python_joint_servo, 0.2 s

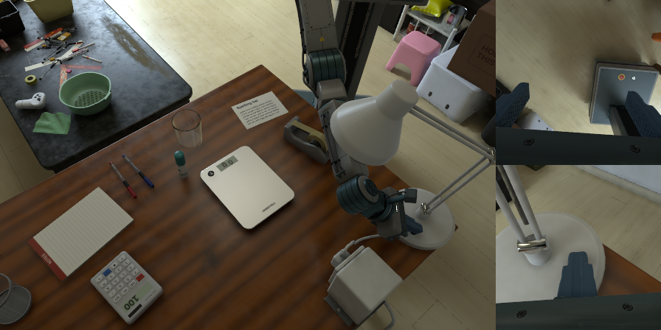R joints 55 -14 32 46 -79 -85, 762 103 802, 0 81 -59, 100 0 0, 0. L joints -14 145 121 136 -52 22, 451 379 1078, 0 0 -100, 0 -100 0, 110. Torso joints 674. Camera 1207 -254 1641, -57 -7 -82, -12 99 0
right.servo_j([0.958, -0.240, 0.558, 0.802, -1.375, -1.487])
right.gripper.move(0.000)
left.servo_j([-0.236, 2.539, 2.109, 2.370, -0.911, 0.377])
left.gripper.move(0.110)
torso.move(0.674)

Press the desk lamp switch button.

right.servo_j([0.969, -0.238, 0.512, 0.809, -1.350, -1.512])
left.servo_j([-0.238, 2.539, 2.108, 2.370, -0.911, 0.376])
